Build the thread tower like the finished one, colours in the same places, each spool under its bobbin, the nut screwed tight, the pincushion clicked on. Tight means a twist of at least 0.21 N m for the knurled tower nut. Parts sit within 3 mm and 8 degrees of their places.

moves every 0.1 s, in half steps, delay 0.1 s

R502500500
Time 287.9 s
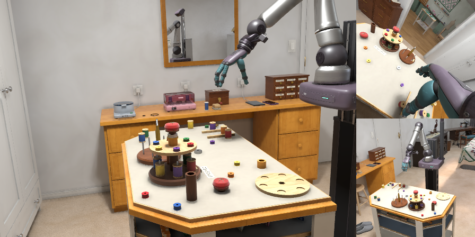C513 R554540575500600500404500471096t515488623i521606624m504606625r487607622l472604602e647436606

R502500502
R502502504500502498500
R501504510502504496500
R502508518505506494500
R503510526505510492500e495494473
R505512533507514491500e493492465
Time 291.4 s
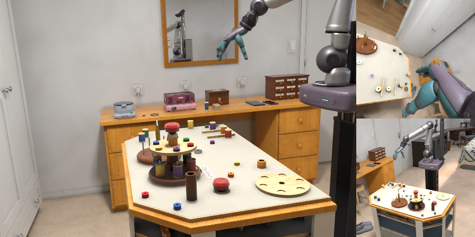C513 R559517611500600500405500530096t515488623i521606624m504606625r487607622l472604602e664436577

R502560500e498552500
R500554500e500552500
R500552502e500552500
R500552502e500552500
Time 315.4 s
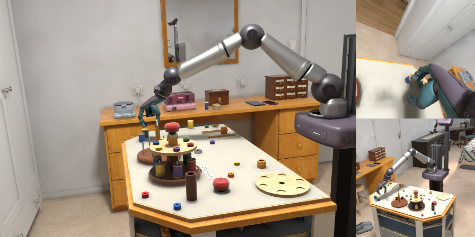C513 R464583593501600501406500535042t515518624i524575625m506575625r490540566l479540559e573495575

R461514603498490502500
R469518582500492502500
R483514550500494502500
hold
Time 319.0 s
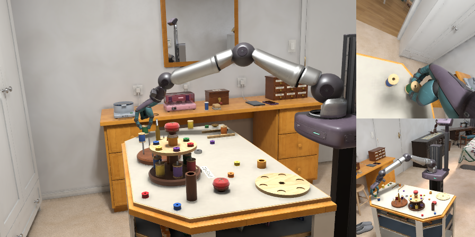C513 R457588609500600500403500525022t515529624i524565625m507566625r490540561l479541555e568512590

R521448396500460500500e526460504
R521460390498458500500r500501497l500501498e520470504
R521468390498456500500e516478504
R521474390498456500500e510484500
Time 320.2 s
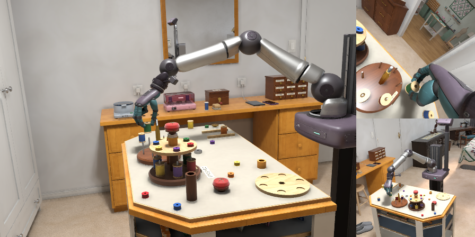C513 R466573556500600500411500454022t516529624i524565625m507566625r490542556l478542551e574501588

R506502478
hold
hold
hold
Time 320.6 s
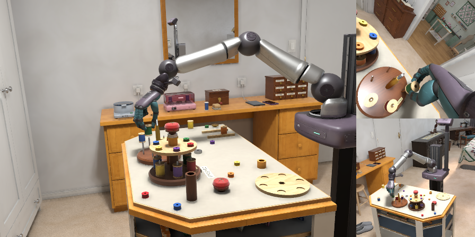C513 R467574550500600500415500447022t516529624i524565625m507566625r490542556l478541551e573502587

hold
hold
R502500502
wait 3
R504506502
R504514502498500502500
R504524502
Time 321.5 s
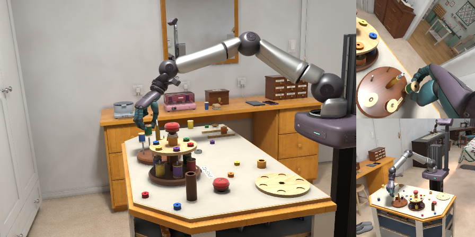C513 R467574550500600500415500447022t516529624i524565625m507566625r490542556l478542551e573502588

R502532500
R502546500
R502556498
R504556498
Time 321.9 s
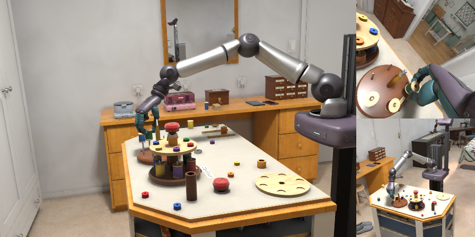C513 R467580550499600499415499447022t516529624i524565625m507566625r490542556l478542551e572504589

R502546500
R502528500
R502512502
R502502502
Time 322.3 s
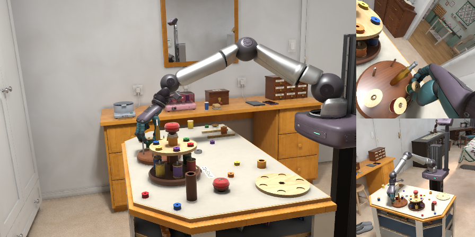C513 R468588550500600499415499447021t517529624i523564625m506566625r490542556l478542551e570508589

hold
hold
R502502502
R502504502t499509498i500497499m500495499r500501500
Rt500503500i500499500m500498500
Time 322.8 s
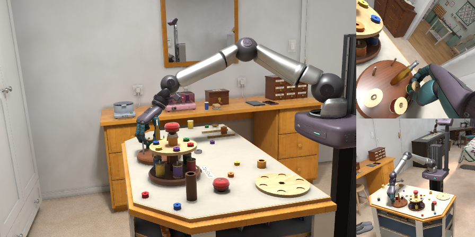C513 R468589550499600499415499447021t517529624i523564625m506566625r490542556l478542551e570508589

Rt500499500i500501500m500501500r500499500
Rt500497500i500503500m500503500r500499500
Rt500495500i500505500m500505500
Rt498492500i500508500m500507500r500499504l500499503
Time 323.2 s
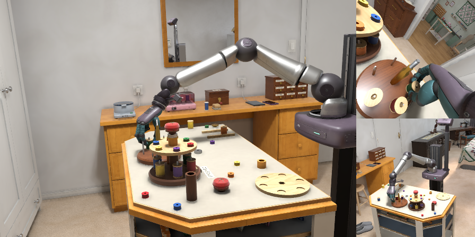C513 R468589550500600499415499447026t517527624i524567625m507568625r490542556l478541551e570508589

R502498498t498494500m500505500
Ri500503500m500502500r500499507l501498506
R502494498l501499503
R502476500r500500504
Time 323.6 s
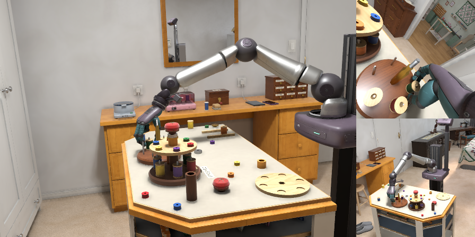C513 R468590550500600499415499447038t516520624i524574625m507574625r491540562l478539556e570508589

R500456508500502500500t500498500i500502500m500501500l500500502
R489454540500510500500r500500502l500500503
R479466576500520500500l500500502e506504514
R471484602500526500500l500500502
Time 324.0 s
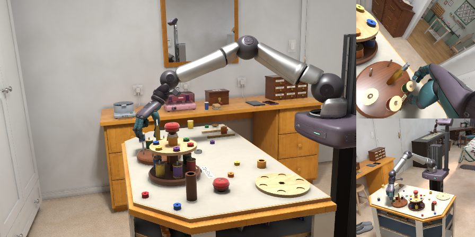C513 R466583554499600499413499450041t515519624i524575625m507575625r491540565l479539558e571506589

R469494610500530500500
R468498614500530500500
R469500612502530500500
R469504612502530500500
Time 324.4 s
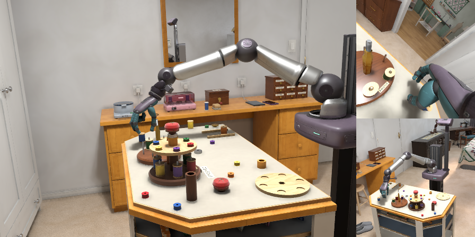C513 R461582572500600499406499465041t515519624i524575625m507575625r491540566l478539560e571509592

R471508608502530500500
R475514594500526500500
R481518574500520500500
R489514544502512500500
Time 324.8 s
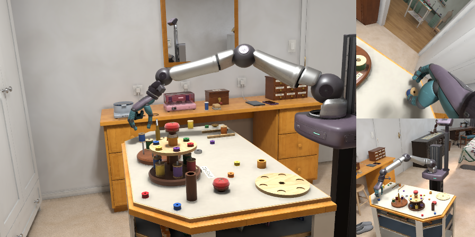C513 R456584590500600499402500482041t515519624i524575625m507575625r491540566l478539560e569514594

R496506520502506500500
hold
hold
hold
hold
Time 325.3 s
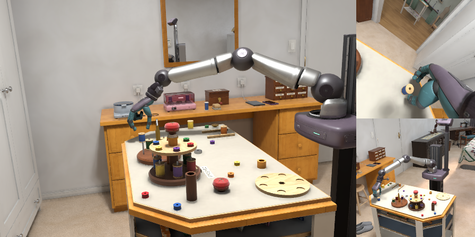C513 R454586594500600500401500485041t515519624i524575625m507575625r491540566l478539560e568518594

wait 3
R502516498
R502532500
R502542500
R502536500
R502526500
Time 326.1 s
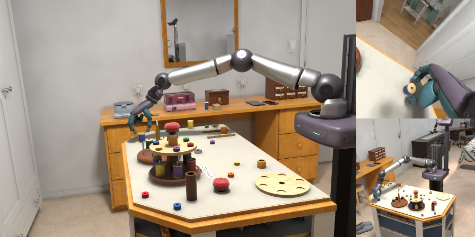C513 R454590594500600500401500485041t515519624i524575625m507575625r491540566l478539560e567519594

R502514498
hold
hold
R504500500
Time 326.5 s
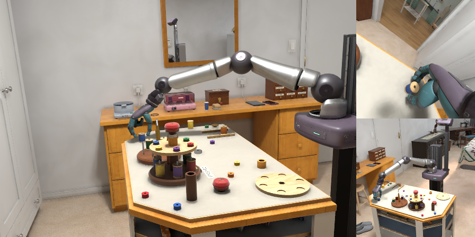C513 R454594594500600500401500485041t515519624i524575625m507575625r491540566l478539560e567521594

Rt500511500i500489500m500488500
hold
Rt500507500i500492500m500496499
Rt500503499i499500500m499499499l500500499
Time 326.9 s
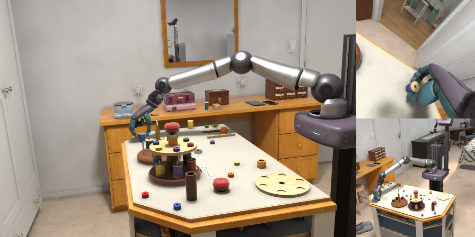C513 R454594594500600500401500485026t515526624i524567625m507566626r491540566l478539560e567521594

Rt500508498i499499499m499496498r499500497l501500497
Ri499498499
R502484494500498500500i500497499r500500497l501501497
R504462484500496500500t500507498i500496499m500495498r500500497l501500498
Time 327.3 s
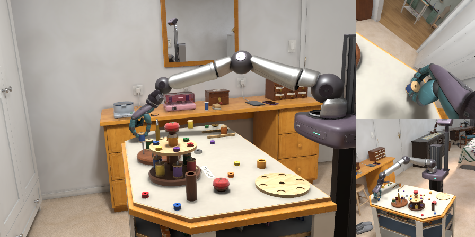C513 R454594594500600500401500485023t516528624i523566625m506566625r490540563l479539557e567521594

R511440462500488500500l500500498
R521428432500480500500r500500497l500500498
R527424406500472500500m500495499l500500498
R531426390500468500500r500501497l500501498e518450490
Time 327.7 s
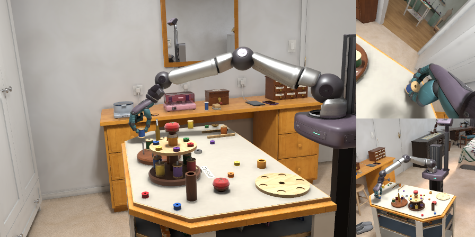C513 R455586589500600500402500480022t515528624i524566625m506566625r490540560l479540555e568516593

R532428384500466500500
R534432384500464500500
R534434384500464500500r500501498l500501498
R534436382498464500500
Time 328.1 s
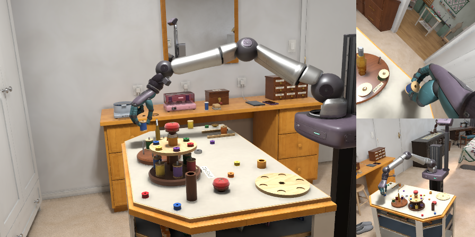C513 R460574570500600501408500461022t515528624i524565625m506566625r490541558l478541553e571507591

R534438382498464500500
R534442380498464500500t499508499r499502499
R534450378500462500500
R534462374500462500500
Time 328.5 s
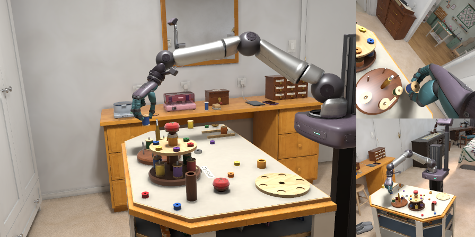C513 R466564550500600500418500442022t515528624i524565624m506566625r490542556l478542551e573502586

R532492382500464500500
R527534402500470500500
R521568432500478498500
R512582464
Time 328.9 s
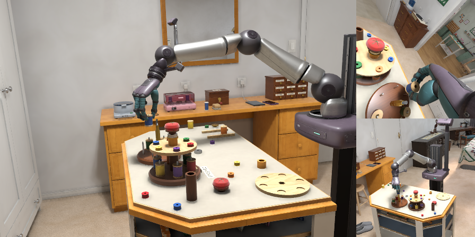C513 R471561530500600501433500426022t515528624i524565624m506566625r490543556l478542551e571501580

R506568486498496500500e484532510
R504540498
hold
hold
